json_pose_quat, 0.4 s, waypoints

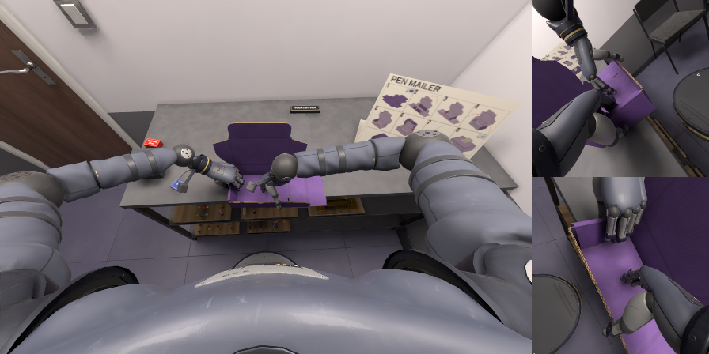R 378 -38 839, -36 -14 -92, 81 44 -39, 94, tips 16 -6 124, 21 103 125, 4 103 125, -12 104 122, -28 102 103. L 430 112 831, -2 -14 -99, 14 98 -14, 15, tips 15 -36 123, 20 -66 125, 4 -65 124, -13 -63 121, -27 -65 110. Base. Head -3 60. Camera 115 -4 1460, 50 -3 -87, -5 -100 0
{"right": {"position": [0.378, -0.038, 0.839], "rotation": [0.120, -0.505, -0.840, 0.158], "gripper": 0.094, "thumb": [0.016, -0.006, 0.124], "index": [0.021, 0.103, 0.125], "middle": [0.004, 0.103, 0.125], "ring": [-0.012, 0.104, 0.122], "little": [-0.028, 0.102, 0.103]}, "left": {"position": [0.430, 0.112, 0.831], "rotation": [0.004, -0.073, -0.995, 0.070], "gripper": 0.015, "thumb": [0.015, -0.036, 0.123], "index": [0.020, -0.066, 0.125], "middle": [0.004, -0.065, 0.124], "ring": [-0.013, -0.063, 0.121], "little": [-0.027, -0.065, 0.110]}, "base": [0.000, 0.000, 0.000], "head": [-0.052, 1.053]}

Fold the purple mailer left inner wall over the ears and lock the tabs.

{"right": {"position": [0.375, -0.040, 0.831], "rotation": [0.132, -0.504, -0.836, 0.172], "gripper": 0.096, "thumb": [0.015, -0.005, 0.123], "index": [0.020, 0.103, 0.125], "middle": [0.004, 0.111, 0.126], "ring": [-0.013, 0.105, 0.122]}, "left": {"position": [0.432, 0.114, 0.833], "rotation": [0.005, -0.072, -0.995, 0.070], "gripper": 0.000, "thumb": [0.017, -0.056, 0.116], "index": [0.020, -0.048, 0.119], "middle": [0.004, -0.059, 0.122], "ring": [-0.012, -0.061, 0.121], "little": [-0.027, -0.063, 0.110]}, "head": [-0.053, 1.052]}
